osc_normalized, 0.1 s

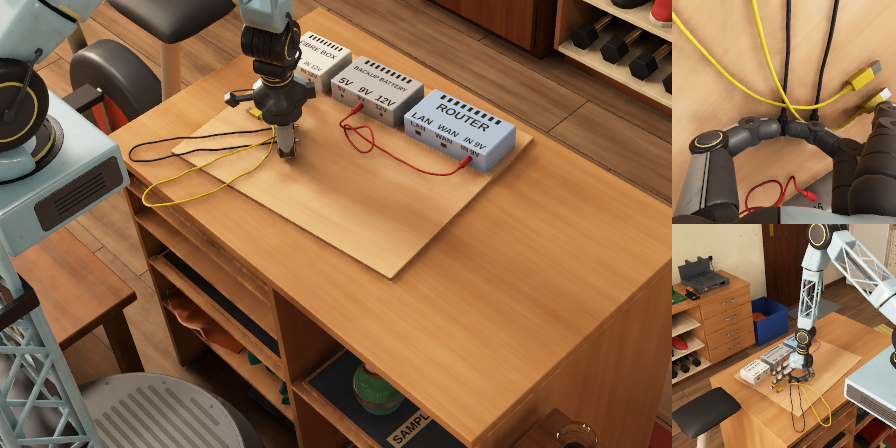R 587 56 16, 9 12 -99, 63 76 15, 4, tips 0 -16 158, 30 118 163, 0 11 160, -30 121 161. Camera -302 -1198 1380, 42 54 -72, 73 -68 -8

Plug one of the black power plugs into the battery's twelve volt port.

[0.000, 0.000, 0.000, 0.000, 0.000, 0.000, 1.00, 0.000, 0.000, 0.000, 0.000, 0.000, 0.000, 0.000, 0.000, 0.000, 0.000, 0.000, 0.000]
